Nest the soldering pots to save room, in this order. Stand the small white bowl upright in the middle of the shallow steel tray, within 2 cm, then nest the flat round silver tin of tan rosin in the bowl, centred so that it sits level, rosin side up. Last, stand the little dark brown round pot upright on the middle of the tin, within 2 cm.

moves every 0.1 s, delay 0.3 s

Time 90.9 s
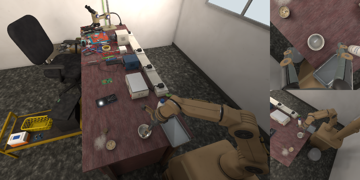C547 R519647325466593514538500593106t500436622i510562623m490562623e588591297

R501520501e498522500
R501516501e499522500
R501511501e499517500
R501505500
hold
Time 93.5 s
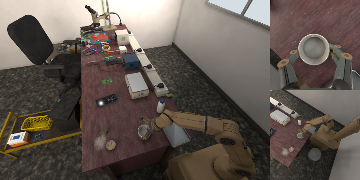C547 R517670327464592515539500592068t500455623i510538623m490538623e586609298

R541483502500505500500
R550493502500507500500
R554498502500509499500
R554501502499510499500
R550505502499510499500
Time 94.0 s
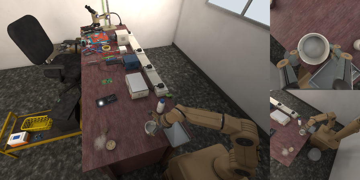C547 R529659327463591517543500590067t500456622i510538623m490536623e598601294

R544510502500509498500
R530517502500506498500
R516522502500504499500
R507520501
R503514500
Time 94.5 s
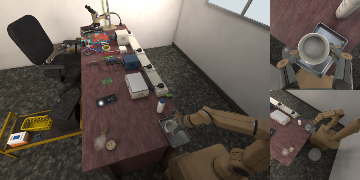C547 R556661328466591523558500582067t500456622i510538623m490536623e618596285

R501506501
hold
R501500501
hold
Rt500510500i500491499m500493499
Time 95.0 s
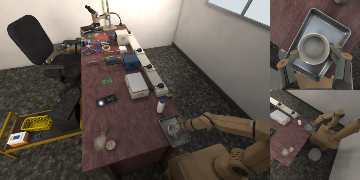C547 R561669328468591525561500579067t500456622i510538623m490536623e618596285

Rt500503500i500497500m500498500
Rt500499500i500501500m500501500
Rt500499500i500501500m500501500
Rt500498500i500502500m500502500
Rt500498500i500502500m500503500
Rt500495500i500507500m500508500
Rt500495500i500508500m500510500
Rt500498500m500508500
hold
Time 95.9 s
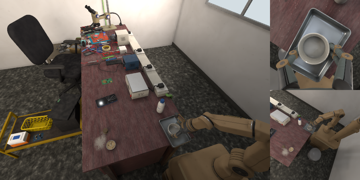C547 R561669328468592525561500579072t500453622i510540623m490539623e618596285

Rt500502500
hold
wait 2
R500486501t500497500i500503500m500503500
R497473500500499501500
R485470497501494502500
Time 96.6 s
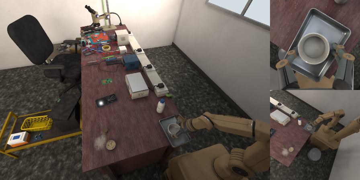C547 R561669328468592525561500579082t500451622i510547623m490548623e618596285

R472474494503490503500t500499500
R460485491504487504500
R454495490504486506500
R452500489505486507500
R451501489506486509500
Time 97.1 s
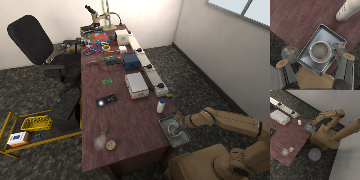C547 R554657327464590524554499584088t500448622i510550623m490551623e618595284

R451501489506486510500
R451501489505487510500
R451501488505489510500
R451501488505490511500
R452501489505490511500
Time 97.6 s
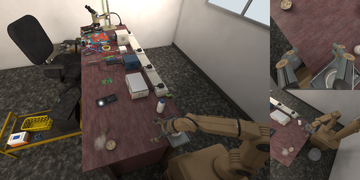C547 R524656320446582521529494596088t500448622i510550623m490551623e605598289

R452501489505491510500
R451502489504492509500
R451503489503492508500
R455505490503493506500
R460507490502495505500
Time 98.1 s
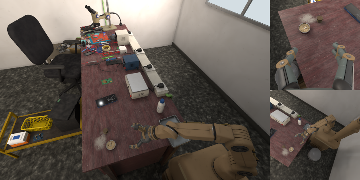C547 R497657313430570517513488598088t500448622i510550623m490551623e589605291

R468509492501497504500
R477509495500498502500
R488505498
R496502500
hold
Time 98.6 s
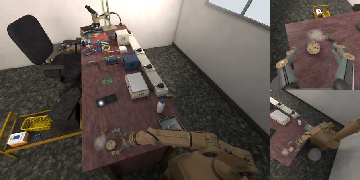C547 R475660307424564513505485599088t500448622i510550623m490551623e572622291

hold
R498509502500500501500t500504500i500498500m500498500
R496519503500500502500t500510500i500493500m500492500
R496522503t500513500i500489500m500489500
R497520502500500501500i500489500m500489500
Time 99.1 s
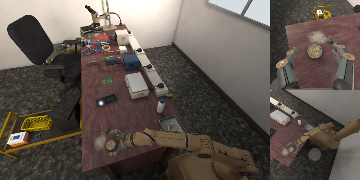C547 R472662307424563513504485599088t500448622i510550623m490551623e569627291

R499515501t500506500i500489500m500489500
R501508501t500503500i500489500m500489500
R501504501t500504500i500489500m500489500
R501501501t500506500i500495500m500495500
Rt500507500i500495500m500495500
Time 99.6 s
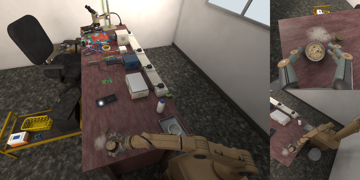C547 R470671308422562513504485599064t500461622i510539623m490539623e567631292

Rm500496500
Rt500502500i500496499m500496499
Rt500506499i500493499m500493499
Rt500509498i500492498m500491498
Rt500509499m500492499
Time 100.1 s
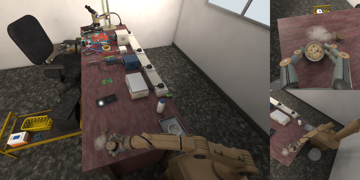C547 R470672308422562513504485599047t500467622i510528623m490529624e567632292

R502498500t500509499i500494499m500490499
R505491501m500489498
R509482502500499500500i500497500m500488498
R513475504500496500500t500507499m500489498
R519472506500493500500t500505500i500501501m500491499
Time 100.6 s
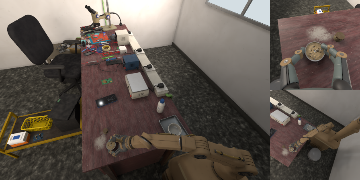C547 R471672308422562513504485599040t500470622i510520622m490529623e567631292

R529474508500490500500t500503500i500503501m500492499
R539481510500486500500t500502500m500493499
R544490512500484500500i500503500
R544497512500483499500t500502499m500494499
R544500512500482499500t500504499i500501500
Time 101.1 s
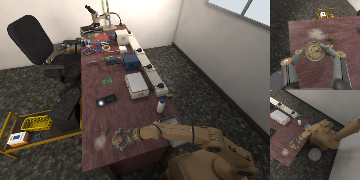C547 R482659310421562503492485598040t500469622i510519622m490528624e576618294

R544500512499482500500t500507499i500499500m500492499
R546500512499484500500t500510498i500496499m500490498
R548500512500486499500t500511498m500489498
R549500511500490499500t500509498
R550501511t500507499i500499500m500490498
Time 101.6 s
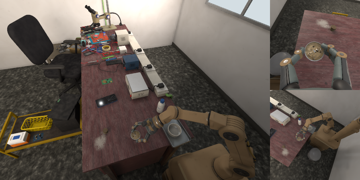C547 R503657316423561480464485592042t500468622i510521622m490528623e591606301

R550501511500502499500t500505500i500502501m500492499
R549501511500506498500t500503500i500503501m500493499
R549501511499508498500t500503500i500503501
R548502511499510499500m500494499
R545503510500510499500
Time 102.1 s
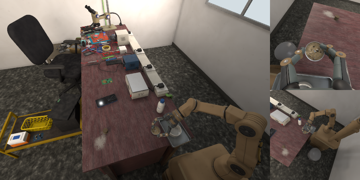C547 R533657322425561473455484588040t500469622i510519622m490528624e604600301

R539505508500509498500t500505499m500493499
R529510506499507498500m500492499
R519514505499505499500i500499500
R510514503
R503511501
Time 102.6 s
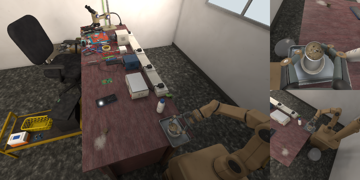C547 R556658327422561486471484595041t500469622i510521623m490528624e616596293

R501506501
hold
Rt500504500i500501500m500493499
hold
Rt500503500m500495499
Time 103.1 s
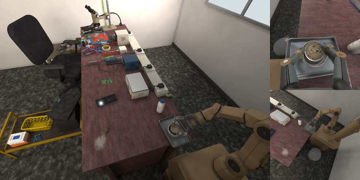C547 R560664328422561488474485595041t500469622i510520623m490528624e616597294

Rt500501500m500498500
Rt500500499m500501500
Rt500499500i500501500m500502500
Rt500498500i500502500m500502500
Rt500497500i500503500m500503500
Rt500494500i500509500m500505500
